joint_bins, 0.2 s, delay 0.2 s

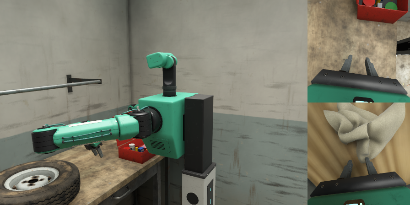R joints 76 45 -82 45 -95 81 -169, 725 -548 24, 0 0 -100, 21 98 0, 41. L joints 86 56 -97 124 -86 60 -31, 460 151 102, -3 -42 -91, -100 8 0, 41. Torso joints 684. Base. Camera -561 1123 656, 53 -83 -17, -84 -54 -2

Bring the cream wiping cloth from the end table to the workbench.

127 127 128 125 128 127 126 96 128 128 128 128 128 128 128 95 128 128 128 128
